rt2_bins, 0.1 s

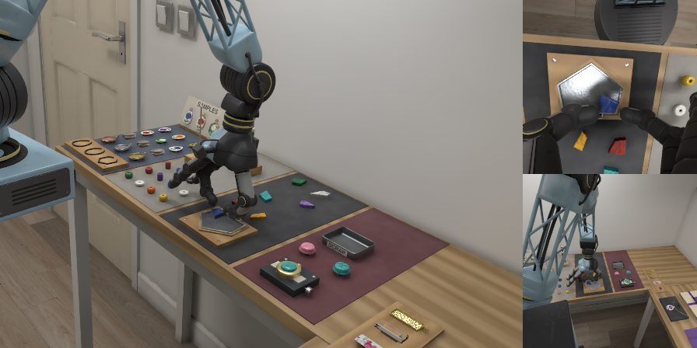R 411 -271 25, -11 8 -99, 13 99 6, 29, tips 0 -28 158, 30 121 160, 0 25 160, -30 122 160. Base. Camera -342 -931 539, 74 55 -39, 63 -77 9

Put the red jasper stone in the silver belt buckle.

0 131 128 131 122 122 116 195 128 128 128 128 128 128 128 128 128 128 128 128 128 128 128
